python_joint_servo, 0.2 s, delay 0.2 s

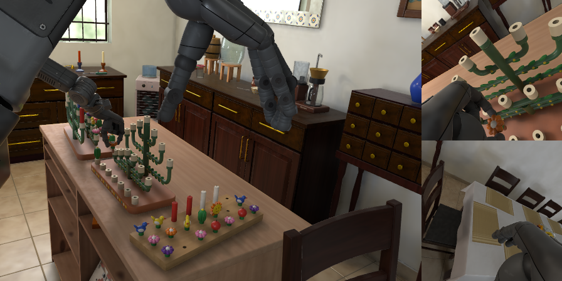R joints 116 54 -63 90 -96 109 -146, 438 -319 535, 0 0 -100, 100 0 0, 96, tips 15 -12 123, 21 106 124, 4 106 125, -13 107 122, -28 104 102. L joints 47 120 -75 122 55 -39 72, 260 578 163, 0 -1 -100, -76 -65 0, 16, tips 15 -25 124, 16 -67 125, 7 -45 63, -10 -42 56, -22 -42 51. Torso joints 373. Base. Camera 352 -688 637, 19 92 -34, 98 -17 8
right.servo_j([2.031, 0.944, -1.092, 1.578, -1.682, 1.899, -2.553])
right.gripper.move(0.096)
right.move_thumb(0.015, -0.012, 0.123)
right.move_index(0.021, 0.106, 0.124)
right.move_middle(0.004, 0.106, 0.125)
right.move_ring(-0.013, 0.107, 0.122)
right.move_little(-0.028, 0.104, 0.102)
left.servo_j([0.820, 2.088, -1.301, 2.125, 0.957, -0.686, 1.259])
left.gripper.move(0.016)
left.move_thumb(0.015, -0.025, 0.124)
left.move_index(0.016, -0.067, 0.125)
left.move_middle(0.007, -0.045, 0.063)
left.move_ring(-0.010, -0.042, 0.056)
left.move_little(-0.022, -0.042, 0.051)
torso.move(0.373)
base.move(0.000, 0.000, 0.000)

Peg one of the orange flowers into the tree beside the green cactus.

left.servo_j([0.849, 2.072, -1.521, 1.972, 0.819, -0.538, 1.359])
left.gripper.move(0.001)
left.move_thumb(0.016, -0.036, 0.122)
left.move_index(0.016, -0.057, 0.123)
left.move_middle(0.007, -0.044, 0.063)
left.move_ring(-0.010, -0.041, 0.057)
left.move_little(-0.021, -0.041, 0.051)
